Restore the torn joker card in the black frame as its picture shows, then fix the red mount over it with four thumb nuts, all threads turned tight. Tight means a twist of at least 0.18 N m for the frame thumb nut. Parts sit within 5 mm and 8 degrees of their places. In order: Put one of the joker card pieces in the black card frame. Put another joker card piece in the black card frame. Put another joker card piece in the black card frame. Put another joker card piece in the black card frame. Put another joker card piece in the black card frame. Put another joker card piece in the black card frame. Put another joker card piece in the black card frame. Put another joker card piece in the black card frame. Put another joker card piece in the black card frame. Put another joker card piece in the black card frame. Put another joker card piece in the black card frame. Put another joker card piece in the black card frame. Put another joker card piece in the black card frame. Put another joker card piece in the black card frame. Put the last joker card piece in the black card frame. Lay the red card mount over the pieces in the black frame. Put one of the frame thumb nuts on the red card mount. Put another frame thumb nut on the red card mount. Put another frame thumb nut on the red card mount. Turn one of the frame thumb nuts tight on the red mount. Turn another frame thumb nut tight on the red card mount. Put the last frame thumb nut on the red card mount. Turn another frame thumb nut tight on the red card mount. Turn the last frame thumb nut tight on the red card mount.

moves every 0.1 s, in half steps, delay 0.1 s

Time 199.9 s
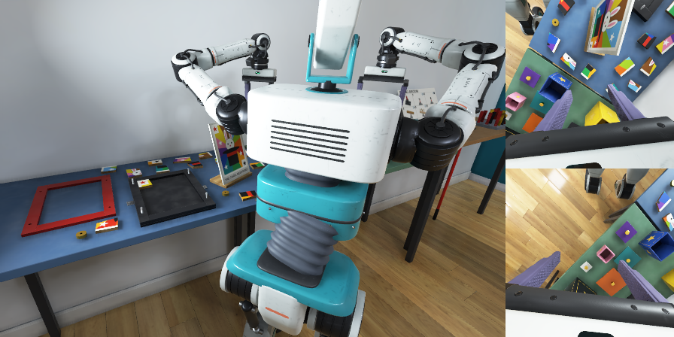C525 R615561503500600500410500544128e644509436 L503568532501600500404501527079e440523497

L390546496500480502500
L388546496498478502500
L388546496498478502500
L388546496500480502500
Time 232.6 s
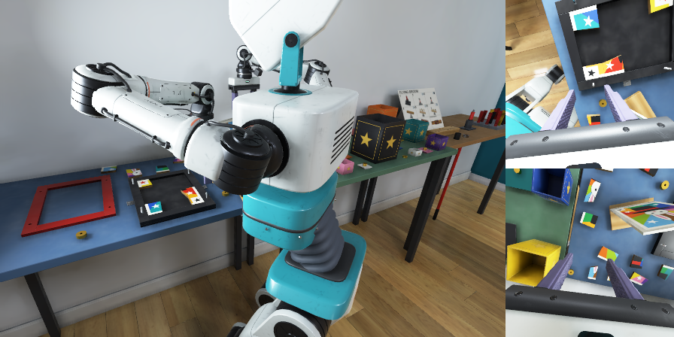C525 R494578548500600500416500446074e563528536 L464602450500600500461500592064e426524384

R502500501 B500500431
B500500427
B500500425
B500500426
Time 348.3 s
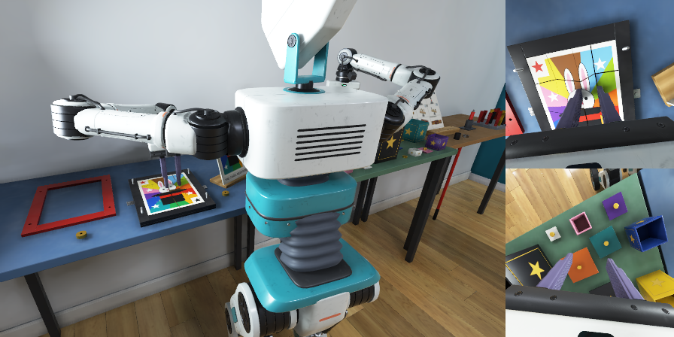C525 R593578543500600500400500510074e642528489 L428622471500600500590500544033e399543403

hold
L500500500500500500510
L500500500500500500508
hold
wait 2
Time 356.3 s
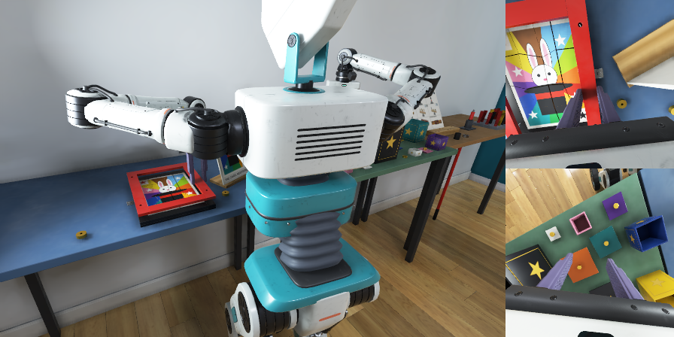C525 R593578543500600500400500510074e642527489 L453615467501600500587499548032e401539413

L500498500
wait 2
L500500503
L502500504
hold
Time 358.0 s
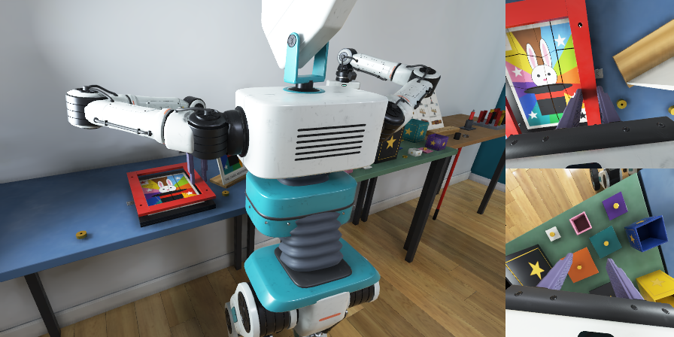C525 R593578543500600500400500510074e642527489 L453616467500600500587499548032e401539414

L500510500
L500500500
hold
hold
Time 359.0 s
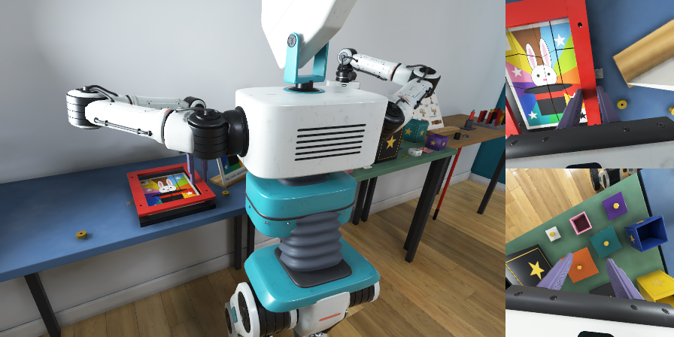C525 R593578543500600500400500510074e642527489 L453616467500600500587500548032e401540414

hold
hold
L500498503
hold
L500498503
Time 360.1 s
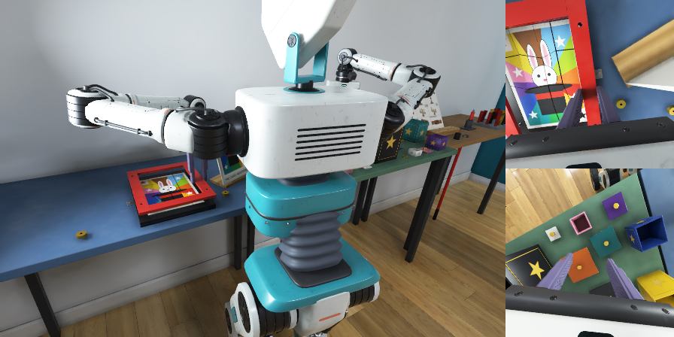C525 R593578543500600500400500510074e642527489 L453615468500600500587499548032e401539414

L500510500
L500510500
L500512500
L500500500
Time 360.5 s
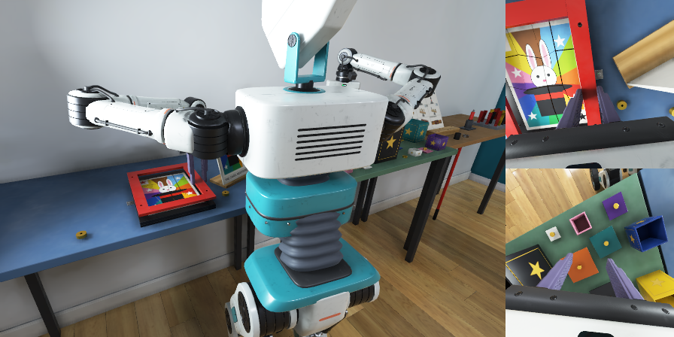C525 R593578543500600500400500510074e642527489 L453616468500600500587500548032e401540414

hold
hold
hold
hold
hold
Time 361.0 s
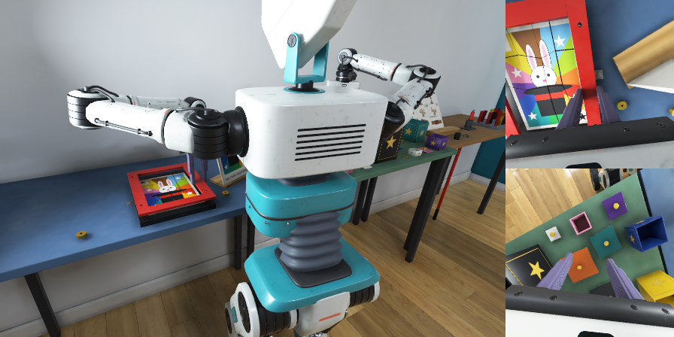C525 R593578543500600500400500510074e642527489 L453616468500600500587500548032e401540414

L501492498
L501486498
hold
L499496502
hold
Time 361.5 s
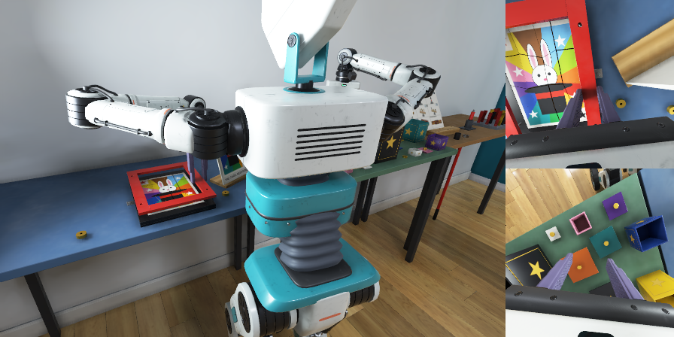C525 R593578543500600500400500510074e642527489 L453615468500600500587499549032e401539414

hold
L496500505
L494502508500502503500
hold
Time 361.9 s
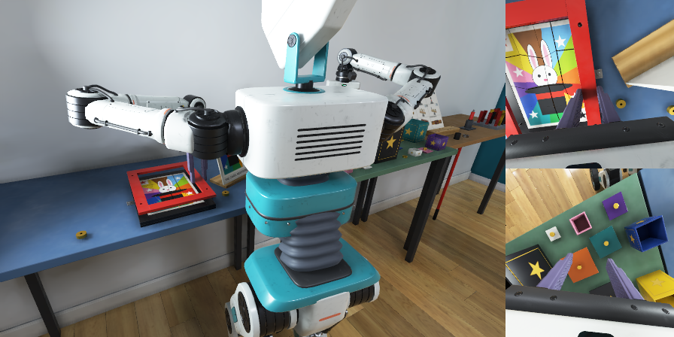C525 R593578543500600500400500510074e642527489 L453615468500600500587499549032e401539414

hold
L500498500
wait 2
L499502502
L499506502500498500500
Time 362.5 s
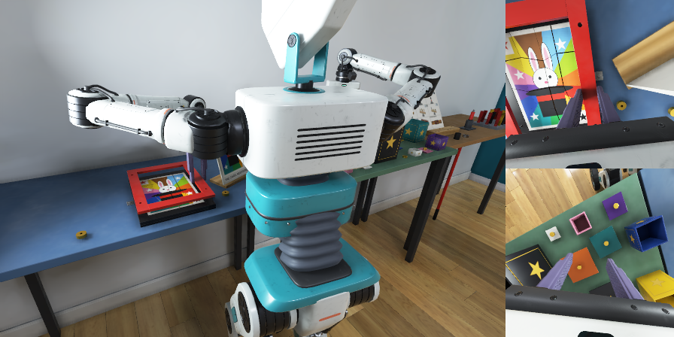C525 R593578543500600500400500510074e642527489 L453615469500600501588500548032e401539415

L500510500
L498512499
L498512499499500502500
L500510500
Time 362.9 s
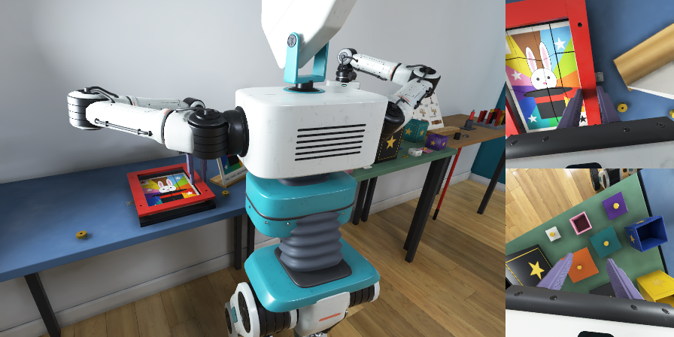C525 R593578543500600500400500510074e642527489 L452617469500600501587499549032e401540414

L500510500
L500510500
L500510500
L500510500
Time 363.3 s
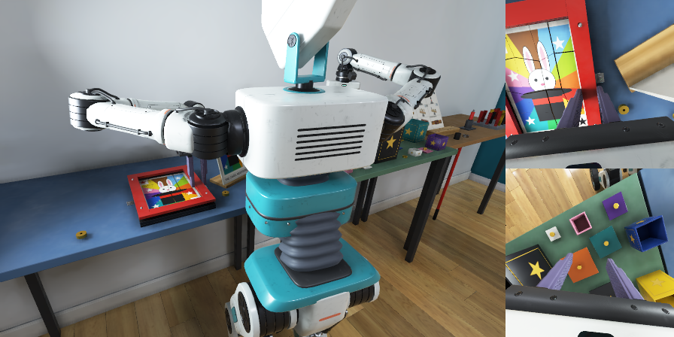C525 R593578543500600500400500510074e642527489 L452620469500600500587500549032e401541415

L500510500
L500508500
hold
hold
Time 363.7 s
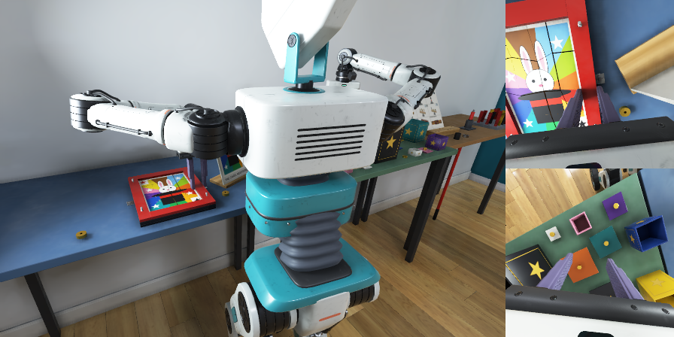C525 R593578543500600500400500510074e642527489 L452622469500600500587500549032e401542415

L498500499500500500510
hold
L500500500
hold
hold
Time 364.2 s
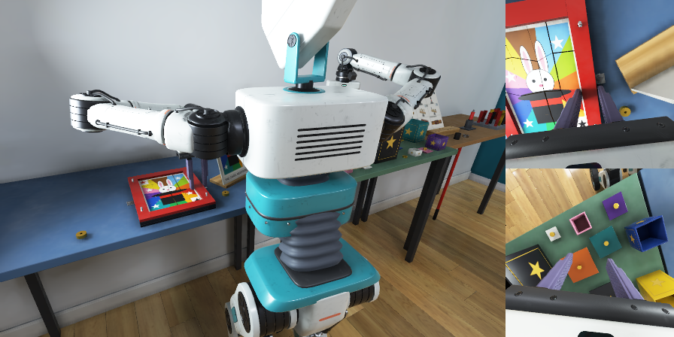C525 R593578543500600500400500510074e642527489 L452622469500600500587500548042e401542415

hold
L500482500
L500464500
L500456500
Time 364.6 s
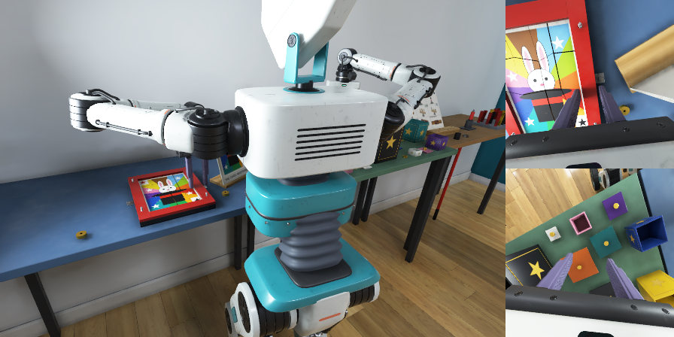C525 R593578543500600500400500510074e642527489 L452619469500600500587500549042e401542415

L501460498
L500474500
hold
L500500500
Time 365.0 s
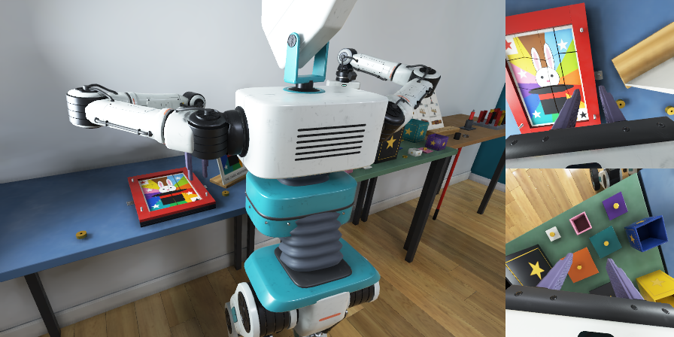C525 R593578543500600500400500510074e642527489 L452612469500600500587500548042e401539414

hold
B500500501
B500500509
B500500523
R497500500 L498500499 B500500539
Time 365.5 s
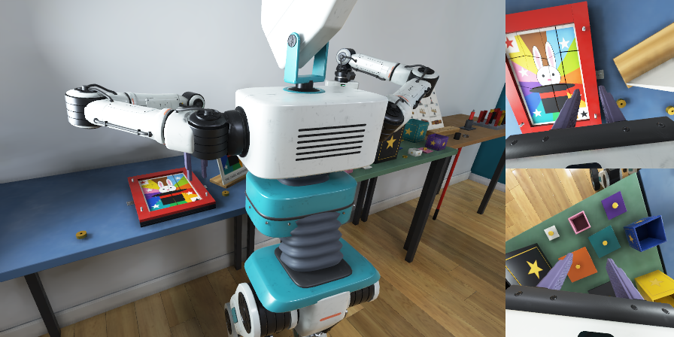C525 R590578544500600500400500508074e641527490 L451612467500600500587500550042e401539413

B500500552
R497500500 L498500499 B500500562
B500500568
B500500569
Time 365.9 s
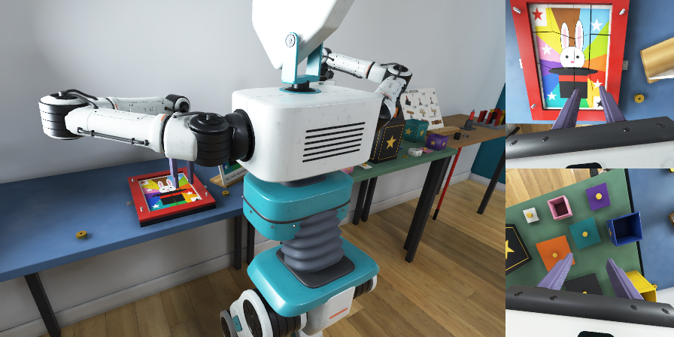C525 R566578551500600500400500491074e627527504 L442612452500600500577500564042e401539393

B500500566
R500500500 B500500558
B500500547
B500500533
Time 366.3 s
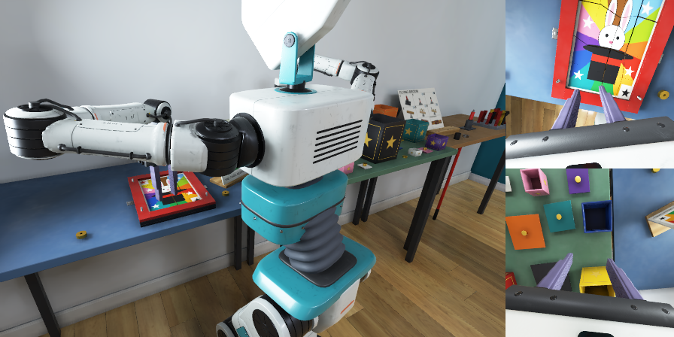C525 R537578554500600500404500473074e605527520 L434612433500600500564500577042e406539366

R503500501 B500500517
L501500502
R503500501
hold
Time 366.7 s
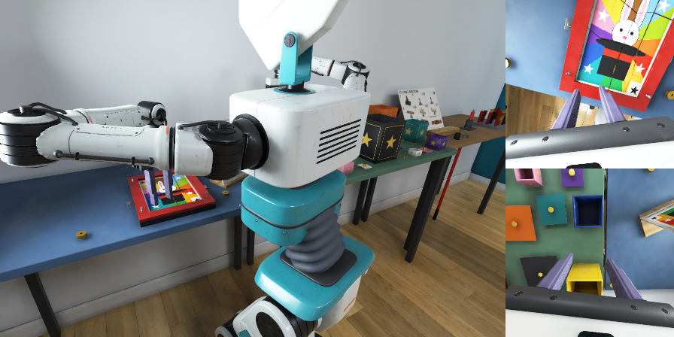C525 R531578554500600500405500468074e597527524 L433612429500600500560500580042e409539357

hold
R497502499500500500468 L501500502500502500500
R487510501500504500500 L512500509500508500500
R471520502500508500500 L528500521500516500500
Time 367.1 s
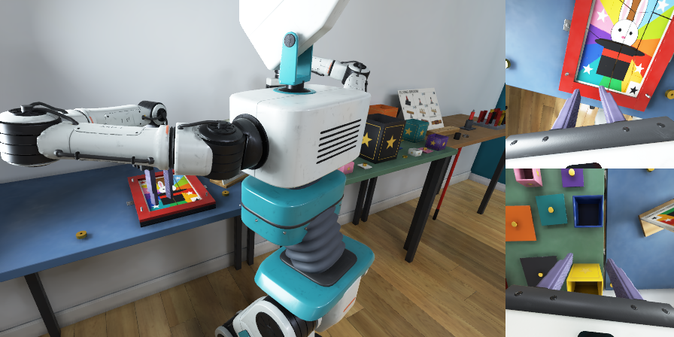C525 R530578554500600500405500469074e598527524 L433612429500600500561500579042e408539358

R447536507500516500500 L551500540500530500500
R424550509500522500500 L568500555500542500500
R414560510500524500500 L579502561500548500500
R409562510501526502500 L582500564500550500500e510492607
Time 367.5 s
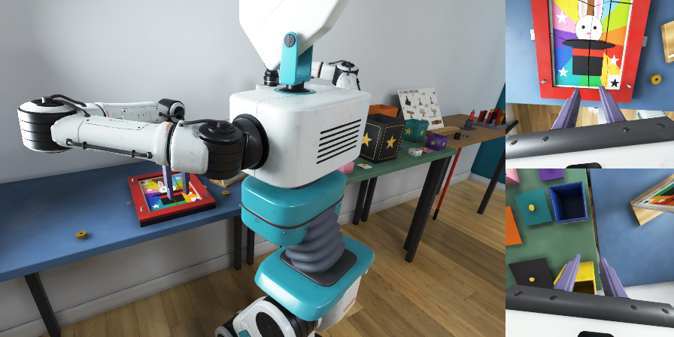C525 R517587555501600499402500481042e588527527 L445612439499600500579500561042e408538371

R411562518501528502500 L582500564502550499500e521486605
R419564532501528502500 L583500565502550499500e530490605
R430566551501528502500 L583500565501550497500
R441566566503528501500 L580500563501548497500
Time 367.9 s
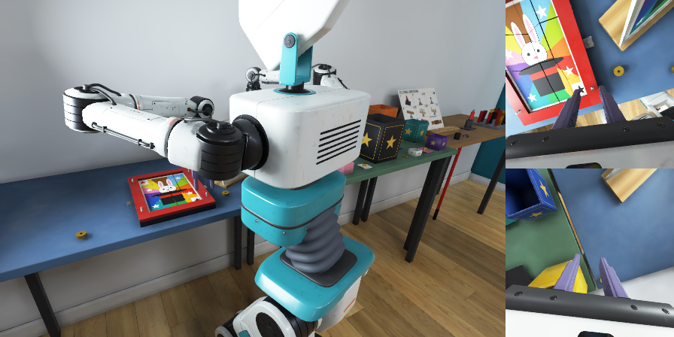C525 R499601560501600499400501502042e569530530 L464613453499600500596501527042e412536395

R454566568503524501500 L567510554502542499500
R466564558504520502500 L553524541502532499500
R482554538504512502500 L530534524502518499500
R493540516 L511538507
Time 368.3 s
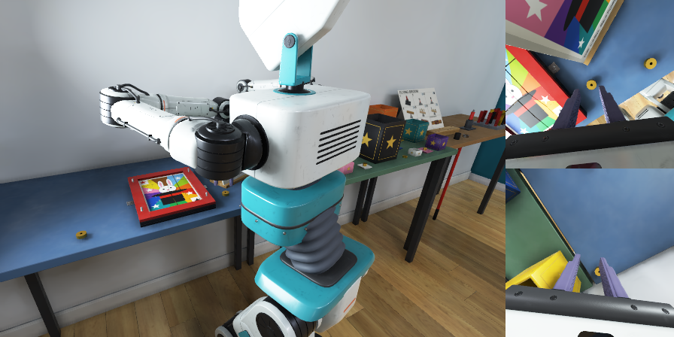C525 R490615573500600499402500519042e551539528 L477616463500600500600500499042e420538413

R499520505 L503526501
R499506503 L500508500
R501500502500500500500 L500500500500500500500
R500500500
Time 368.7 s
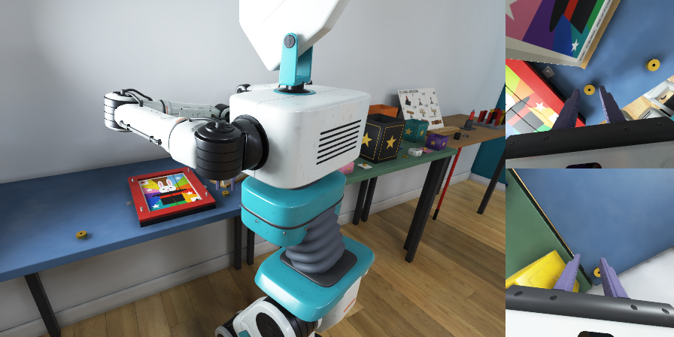C525 R490619574500600500402500519042e549543528 L478620464500600501600500498042e421541415

hold
R500500500503500501493
R498500508511500499500
R494500517520500495500e503482498
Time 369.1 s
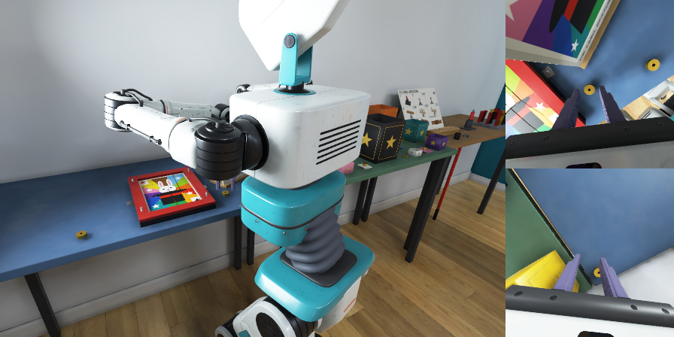C525 R490619575500600502402500519042e549542528 L478620464500600500600500498042e421541415

R490500519527500494500e501476497
R492498518529500495500
R494500517528500496500
R493500520525500495500 L500500500
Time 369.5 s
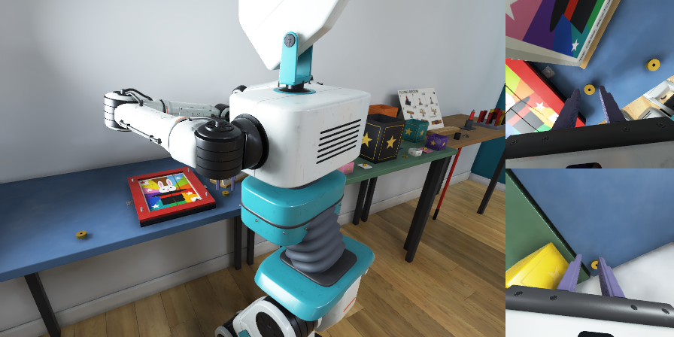C525 R488619579504598521402500519035e549538528 L478620464500600500600500498042e421541415

R484502525514500497500
R477504529
R483504519
R495502507
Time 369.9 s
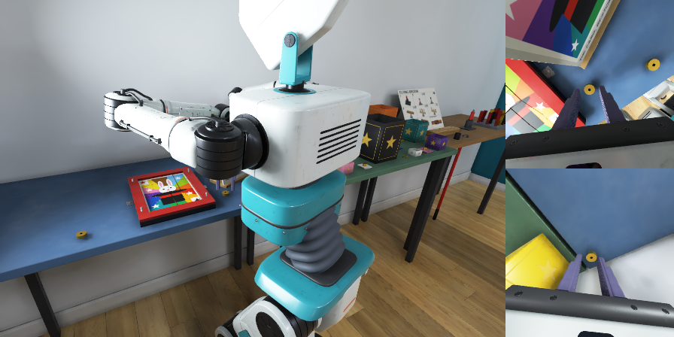C525 R485620584506595529402500520035e545539526 L478620464500600500600500498042e421541415

R500500500503500501500
R500500500
hold
R501502502
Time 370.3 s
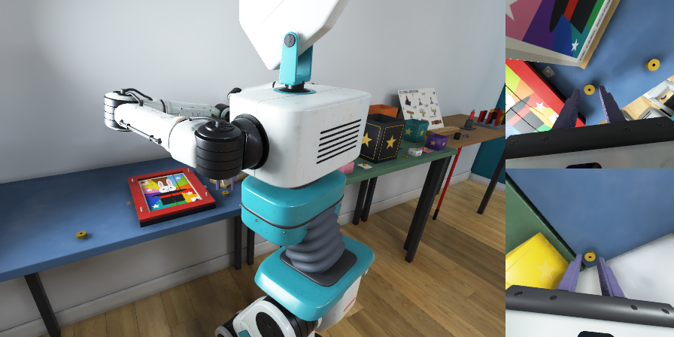C525 R485620584506595530402500520035e544540526 L478620464500600500600500498042e421541415

R500516500
R500530500
R500530500
R500520500
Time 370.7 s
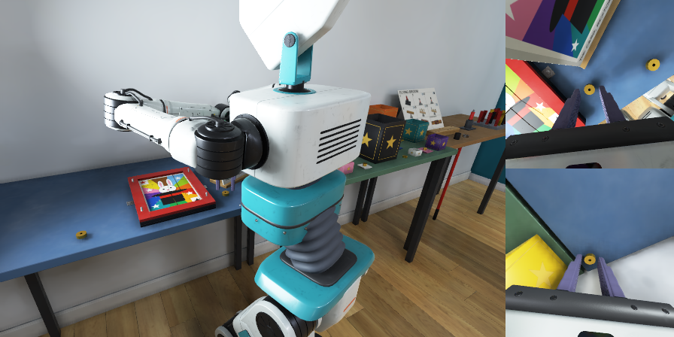C525 R485624584506595530402500520035e543541526 L478620464500600500600500498042e421541415

R499508498
R499504498
hold
hold
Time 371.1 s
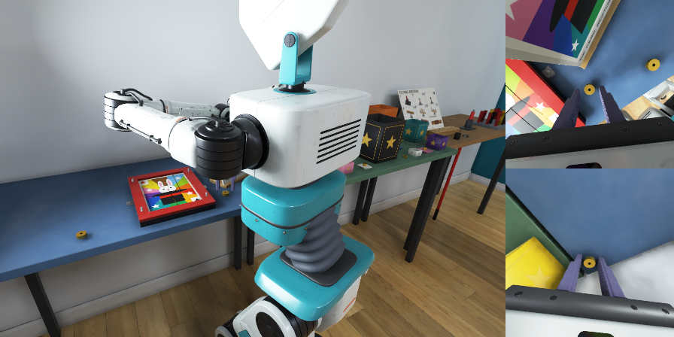C525 R484626584506595530402500520035e543543526 L478620464500600500600500498042e421541415

R500500500500500500482
hold
hold
hold
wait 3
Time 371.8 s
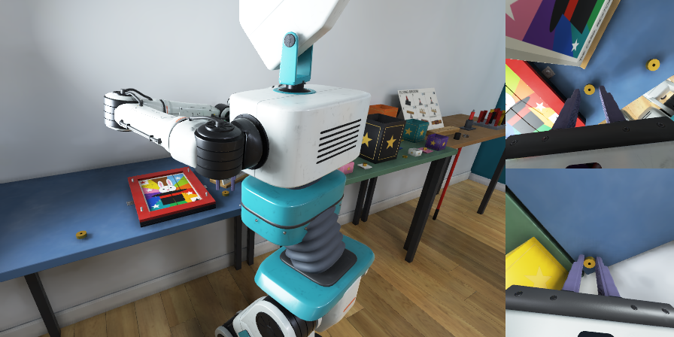C525 R484626584506595530402500520025e543543526 L478620464500600500600500498042e421541415

R500500500500500500492
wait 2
R500482500 L499480498
R500460500 L494462494
R497436495 L477460472500502500500
R489428485 L456468447
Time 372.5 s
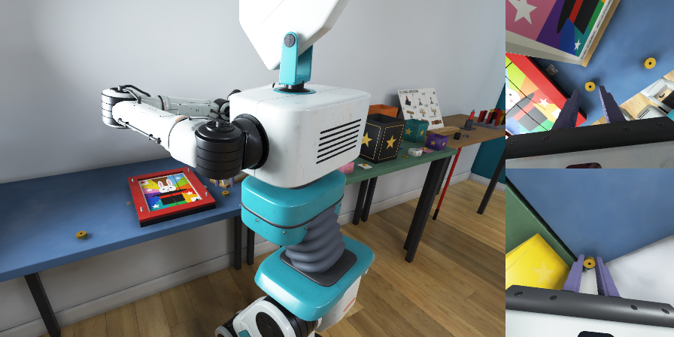C525 R484620584506595530402500520025e543541526 L477615462500600500600500498042e421539414

R472448459 L435478422500502500500
R454478432 L425486409500504500500
R443496413 L421492402
R436498403498498501500 L419492403498502501500e473498359
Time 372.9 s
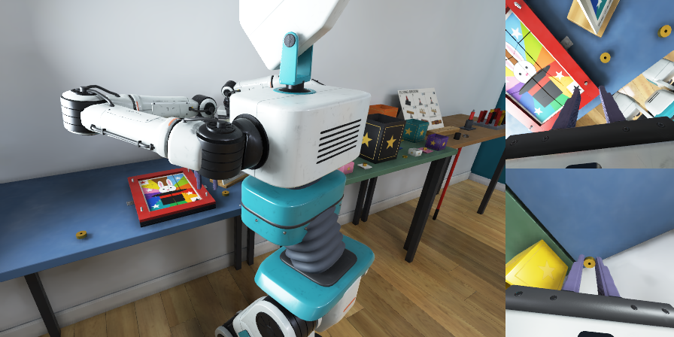C525 R477611573506595531402500520025e542534525 L462611445500600501600500495042e411537394

R434500400e451486475 L418492401498504501500
R434500400 L420492400
R431500399500498500500 L418492401496502500500
R433500398 L419492403497504502500
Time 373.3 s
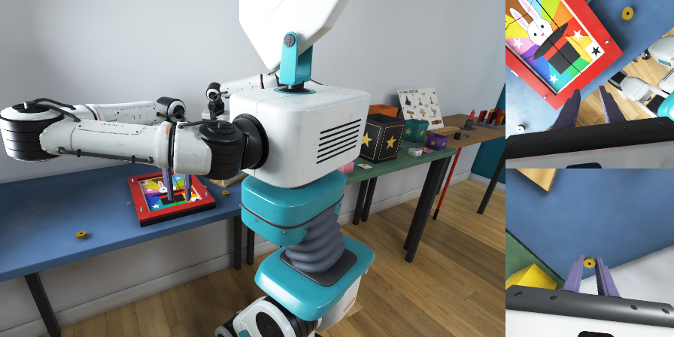C525 R462611551505595530402500519025e533532520 L445609424500600501600500493042e408538361

R434500400 L420492405
R434500400 L425494409498502501500
R433500398500498500500 L443496431
R437502398 L463498455498502501500
